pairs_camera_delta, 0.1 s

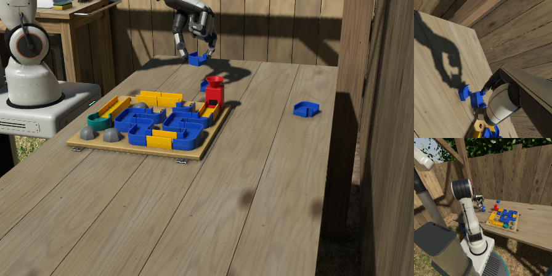R -31 -257 1585, 5 100 -2, 100 -5 3, 28, tips 22 33 176, 21 100 178, 9 64 89, -14 61 79, -31 60 72. Base. Camera 545, -1 -91 -42

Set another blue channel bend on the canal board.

position x=-55 y=+17 z=-32 rotation rx=-1.0 ry=+16.0 rz=+8.4 grip=-15 thumb thumb_x=+1 thumb_y=+11 thumb_z=-2 index index_x=+1 index_y=-12 index_z=-2 middle middle_x=+0 middle_y=+0 middle_z=+0 ring ring_x=+0 ring_y=+0 ring_z=+0 little little_x=+1 little_y=+0 little_z=+0 | base forward=+0 left=+0 turn_left=+0.0
